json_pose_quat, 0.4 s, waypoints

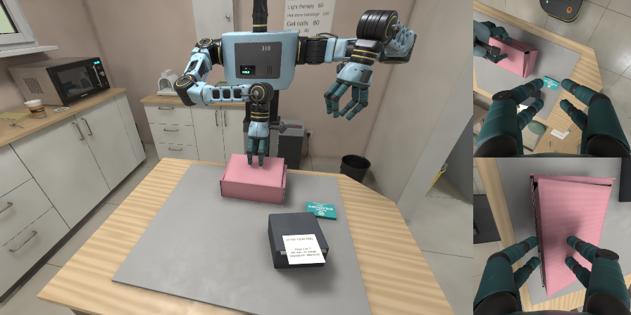R 477 53 1005, 25 -2 -97, 97 -4 25, 41, tips 19 -28 130, 19 30 131, -19 29 131, -19 -28 131. L 452 293 1177, 14 -20 -97, -32 92 -24, 25, tips 18 21 131, 19 -20 131, -19 -21 131, -19 20 131. Base. Camera 1100 137 1420, -81 -21 -54, -22 97 -4
{"right": {"position": [0.477, 0.053, 1.005], "rotation": [0.093, 0.715, 0.688, 0.084], "gripper": 0.041, "thumb": [0.019, -0.028, 0.130], "index": [0.019, 0.030, 0.131], "middle": [-0.019, 0.029, 0.131], "ring": [-0.019, -0.028, 0.131]}, "left": {"position": [0.452, 0.293, 1.177], "rotation": [0.054, -0.171, 0.977, -0.113], "gripper": 0.025, "thumb": [0.018, 0.021, 0.131], "index": [0.019, -0.020, 0.131], "middle": [-0.019, -0.021, 0.131], "ring": [-0.019, 0.020, 0.131]}, "base": [0.000, 0.000, 0.000]}

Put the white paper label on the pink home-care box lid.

{"right": {"position": [0.467, 0.054, 0.991], "rotation": [0.002, 0.721, 0.693, 0.000], "gripper": 0.037, "thumb": [0.019, -0.028, 0.131], "index": [0.019, 0.026, 0.131], "middle": [-0.019, 0.025, 0.130]}, "left": {"position": [0.452, 0.294, 1.176], "rotation": [0.053, -0.172, 0.977, -0.110], "gripper": 0.026, "index": [0.019, -0.020, 0.130], "ring": [-0.019, 0.020, 0.130]}}
